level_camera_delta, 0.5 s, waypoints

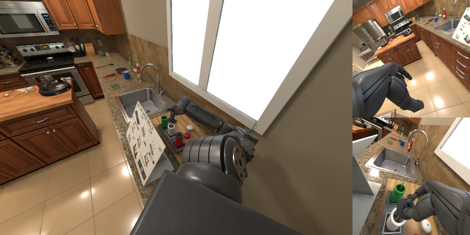R -30 506 562, -25 97 -3, -10 0 99, 5, tips 12 27 104, 14 51 106, 6 38 52, -8 36 47, -18 35 43. L -486 367 -240, 18 97 18, 71 0 -71, 37, tips 12 -5 104, 13 -73 106, 5 -37 62, -9 -34 55, -18 -33 50. Base. Head -65 42. Camera 1620, 0 67 75, 100 0 0

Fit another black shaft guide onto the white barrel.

R500505500500500500495t501512496i501488496m500500500r500499500l500500500 L500500500500500500501t500501500i500499500m499501500r500500500l500500500 B500500500
